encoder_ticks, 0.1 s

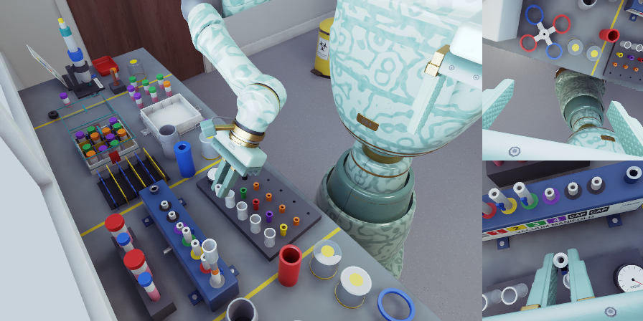R joints 90 25 -103 105 72 -91 120, 538 -85 106, 54 -3 -84, -5 -100 0, 14. L joints 142 47 -110 99 164 -124 92, 444 257 411, 0 0 -100, 0 -100 0, 110. Torso joints 321. Base. Camera 768 296 657, -41 -55 -73, -77 64 -4
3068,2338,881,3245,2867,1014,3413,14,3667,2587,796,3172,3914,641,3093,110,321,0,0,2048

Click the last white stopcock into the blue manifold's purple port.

3060,2303,913,3095,2867,1088,3291,0,3667,2587,796,3172,3914,641,3093,110,321,0,0,2048
